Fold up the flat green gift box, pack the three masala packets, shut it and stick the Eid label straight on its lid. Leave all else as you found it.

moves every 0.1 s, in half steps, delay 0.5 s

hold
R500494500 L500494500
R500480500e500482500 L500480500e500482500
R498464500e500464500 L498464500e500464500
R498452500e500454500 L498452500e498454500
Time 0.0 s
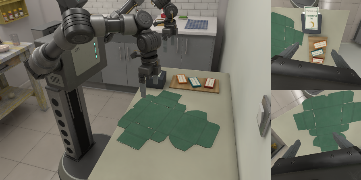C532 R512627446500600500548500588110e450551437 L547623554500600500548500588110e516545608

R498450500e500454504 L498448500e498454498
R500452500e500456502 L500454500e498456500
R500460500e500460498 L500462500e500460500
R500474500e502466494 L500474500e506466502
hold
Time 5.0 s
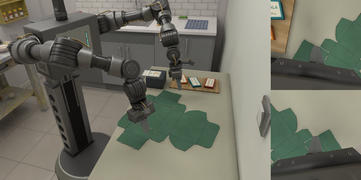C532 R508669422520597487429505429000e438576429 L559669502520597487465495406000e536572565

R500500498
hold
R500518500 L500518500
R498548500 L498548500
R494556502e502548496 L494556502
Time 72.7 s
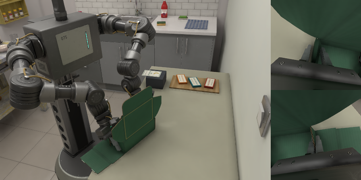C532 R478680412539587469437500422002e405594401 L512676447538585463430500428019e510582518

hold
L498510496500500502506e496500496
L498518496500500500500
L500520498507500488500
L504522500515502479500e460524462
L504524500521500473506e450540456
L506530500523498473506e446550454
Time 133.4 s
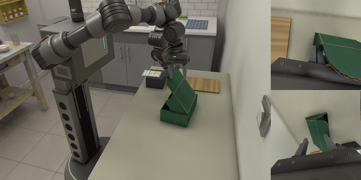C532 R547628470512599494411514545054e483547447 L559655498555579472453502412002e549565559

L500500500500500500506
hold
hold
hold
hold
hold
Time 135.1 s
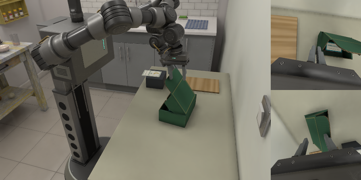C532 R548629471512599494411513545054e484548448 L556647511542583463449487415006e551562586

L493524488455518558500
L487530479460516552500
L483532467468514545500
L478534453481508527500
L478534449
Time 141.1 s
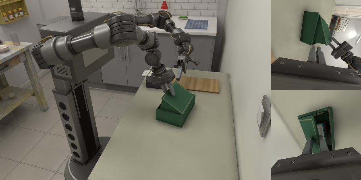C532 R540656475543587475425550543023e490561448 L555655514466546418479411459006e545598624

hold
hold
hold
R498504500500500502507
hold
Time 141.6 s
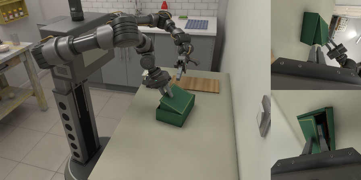C532 R539658475547584473427554542023e490562449 L555655514466546418479411459006e545598623

hold
R498502500502500502500
hold
R498504500502500504530
R488510505506500510500
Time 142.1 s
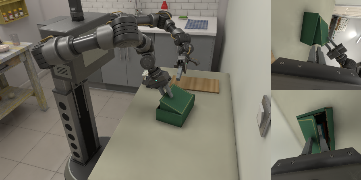C532 R539658475547584473427554542024e490562449 L555655514466546418479411459006e545598623

R479518511509500516500
R484514509507500512500
R494506502504500506500
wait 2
R484490505507500512500e494486492 L500500498500500500530
R469484513513500523500
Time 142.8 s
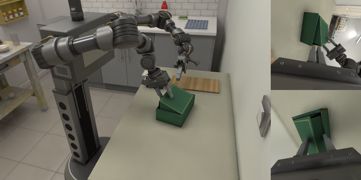C532 R536661477541589477423547543054e490564447 L555655514466546418479411459006e545598623

R475500513509500516500
R486526507504500506500 L498500500
R490542506
R492544504
R496534502
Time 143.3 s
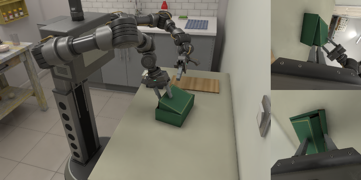C532 R532659478532593482419537546054e489561444 L556655514466546418479411459017e546598623

R498524502
R498514500
R498502498
R499472488498496504500
R499440472496488506500e479444477
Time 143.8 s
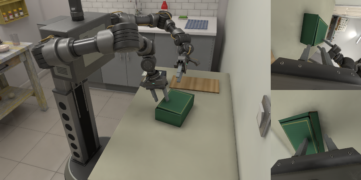C532 R530667480530594483418534546054e491568445 L556655514466546418479411459036e546598623

R501438442492476508500
R498456416488464509500
R498472404487458511500
R502474400485458513500
R502474400485458513500e460470444
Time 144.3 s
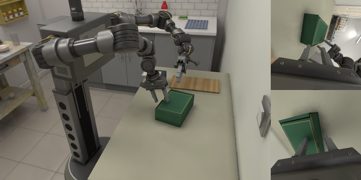C532 R530662477529594483416534542054e489563443 L556655514466546418479411459036e546598623

R502474404485458511500e460470450 L500496504
R500472404485458511500e460474452 L501474518496494506500
R500472404485458511500e462476458 L497456532491486512500
R500474402483458511500e462482458 L474460541485476515500
R500472404483458511500e464498452 L448472542481470521500
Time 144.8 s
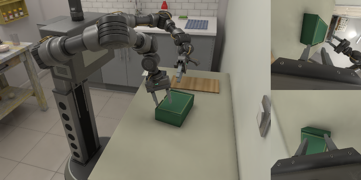C532 R530653452526595481404527504054e479554426 L556655514466546418479411459036e546598623

R500472404485456511500e464502452 L434478543479468525500
R500474404485456511500e466506454 L434478541479468523500
R500476402483458511500e468506461 L436478541479468523500
R500478408485462511500e472512465 L440480539479470523500
R501484442492476508500e483510477 L463488526487482515500
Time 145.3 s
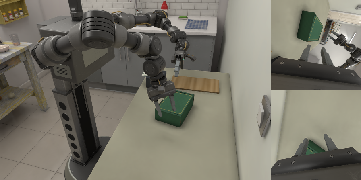C532 R530646426523595478408514464054e469549413 L550647522475534409495406466036e536599638

R501494480496490502500
L500502500498500500500
hold
hold
hold
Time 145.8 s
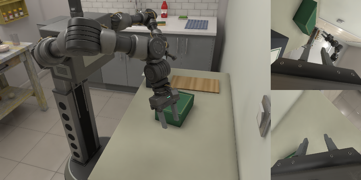C532 R530640403522594475425500434054e461551403 L535642532496515401521404484036e520600655

hold
hold
R500500502 L500500500
hold
hold
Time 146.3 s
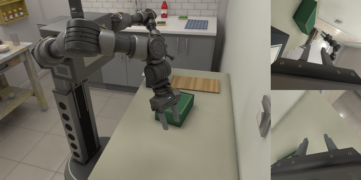C532 R531640403523594474426500433054e461551403 L535642532496515401521403485036e521601655

hold
B498500504
B491500517
B482499536
R496496506 L494498506 B473499556
R496492510 B468498570
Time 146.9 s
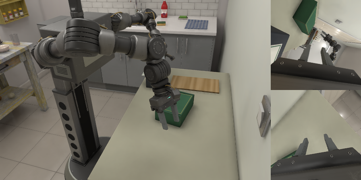C532 R531640403523594474426500433054e461551403 L535642532496515401521403485036e521601655

R498494508 L496498508500498500500 B465497576
R500498504 B466497575
B470497565
B476497552
R500502494 B485498533
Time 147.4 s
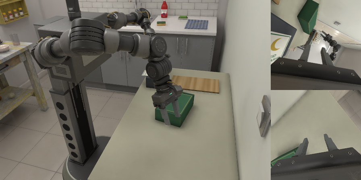C532 R535640418525594477432500427054e467551414 L527642547505515401522403487036e495601671

L504502496
R502504492 L506502494500502500500
hold
hold
hold
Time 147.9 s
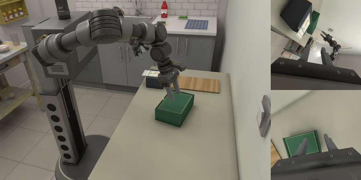C532 R542640454530594483450500413054e477551433 L505642578528515405525403492036e452600690

hold
hold
hold
R502502498
hold
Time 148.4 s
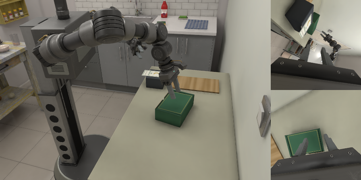C532 R543640454530594483451500413054e477551433 L505642578528515405525403492036e452601690

R498510500 L498512500 B500500500
R498548500 L500550498
R500574498 L503582486
R502552496 L512584460
R502518496 L516568449
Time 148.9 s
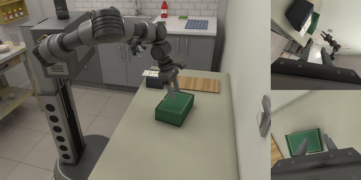C532 R543640454530594483451500413054e477551433 L505642578528515405525403492036e452601690

L508536466
hold
hold
hold
hold
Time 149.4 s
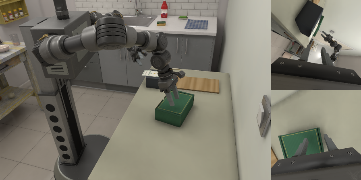C532 R543651454530594483451500413054e479558432 L507658573527514405525403492036e462612683

hold
R502500500 L502498500
R502500500 L502498500
hold
hold
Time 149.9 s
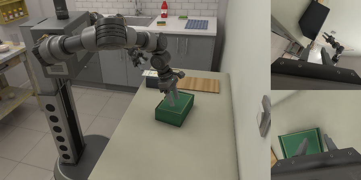C532 R542651454530594483451500413054e479558432 L507661571528515405525403492036e462613683

R500500500500500500476 L507504476502492500500
L512506454504486498500
L512506450502490498500
L514506463e529518475
L509504478500498500500
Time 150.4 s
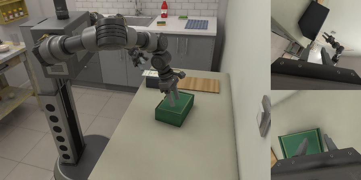C532 R543651454530594483451500413054e479558432 L508660571528515405525403492036e463613683

hold
hold
hold
hold
hold
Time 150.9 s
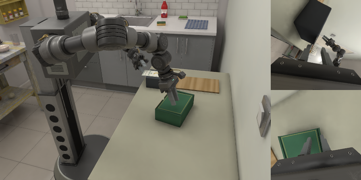C532 R543651454530594483451500413030e479559432 L511662561534516407524403493036e469619677

L500500500500500500464
L500500500
R498500500
hold
hold
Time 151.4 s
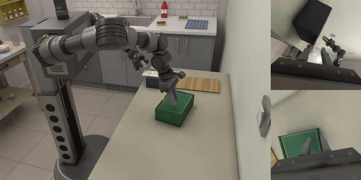C532 R543651454530594483451500413030e479558432 L511662561535516408524403492036e469619677

hold
hold
hold
L492486502
L486470503
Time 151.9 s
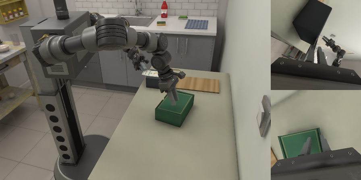C532 R543651454530594483451500413030e479559432 L511662561535516408525403492000e469619677

L484448505
L492434498
L512444466500504500500
L533466433500508500500
L548484414500508500500e577510437
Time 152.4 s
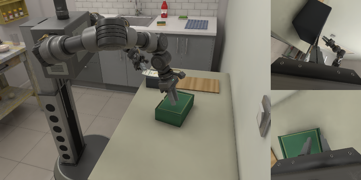C532 R543651454530594483451500413030e479559432 L510660561535516408525403492000e468617678

L552494408500508500500e581510426
L550498408500508500500
L550498410500508500500
L548498410500508500500
L550498408500508500500
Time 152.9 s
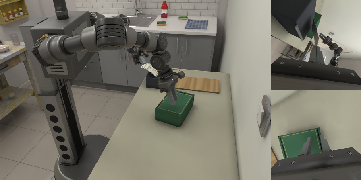C532 R543651454530594483451500413030e479558432 L513648552531516406524403492000e477615672

L552500408502508500500
L550500408502508500500e550496408
L550498410500508500500e544494406
L548500410500506500500
L540502408500506500500
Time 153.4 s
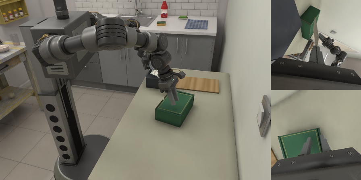C532 R543651454530594483451500413030e479558432 L526647527524516404523403490000e495618649

L524506409500506500500
L498512412
L475516423
L476512455
hold
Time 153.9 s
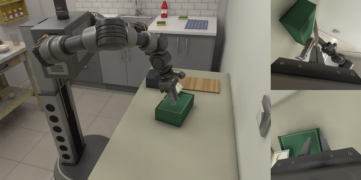C532 R543651454530594483451500413030e479558432 L540647502516516403523403488000e506618623

hold
hold
hold
hold
L498500500
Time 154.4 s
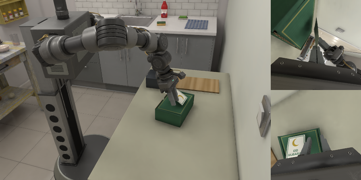C532 R543651454530594483451500413030e479558432 L538650483514516402522403487000e507622609

hold
hold
hold
hold
L498514500504500504500
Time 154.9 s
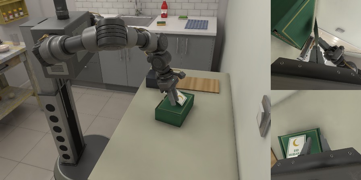C532 R543651454530594483451500413030e479558432 L538650484514516402522403487000e507622609

R504500504 L500528500508500510500e502494492
R529508531 L500534502507500512500
R553520562 L502534502507500512500
R563530575 L502536504507500512500
R559534571 L502532504506498510500
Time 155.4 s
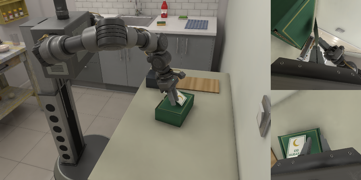C532 R543651454530594483451500413030e479558432 L538651484514517402524404486000e507622609

R536542544 L500520502504498506500
R513548517 L498506498502500502500
R502540500
R500526498e504514504
R500514500e500502502
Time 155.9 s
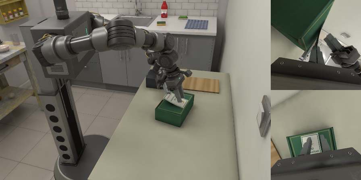C532 R555657468529594483451499413030e488566449 L539660484512525404534408481000e507623607

hold
hold
hold
L500502500500500500513
hold
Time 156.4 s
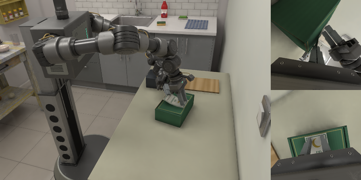C532 R557664471530594483451500413030e490571453 L538661484512526404535408480000e507623606

hold
hold
hold
hold
hold
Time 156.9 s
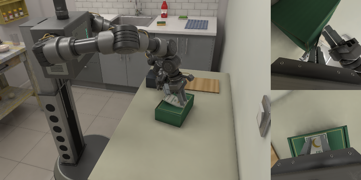C532 R557664471530594483451500413030e490571453 L538661484512526404535408480013e507623607

hold
L506502498
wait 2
L502502500
hold
R498510500 L502500502
R492500504 L501494516
R479486511 L500486536500502502500
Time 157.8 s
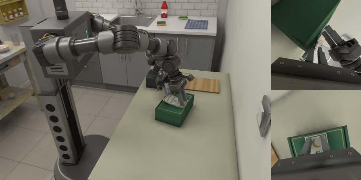C532 R557664471530594483451500413030e490571453 L539661484512526404535408480013e507623606

R463486520 L504478550500508500500
R451494528 L511472559500516500500
R463510520 L521474561500524500500
R486520505 L529476563500530500500
R500520500e502522492 L533476566500532500500
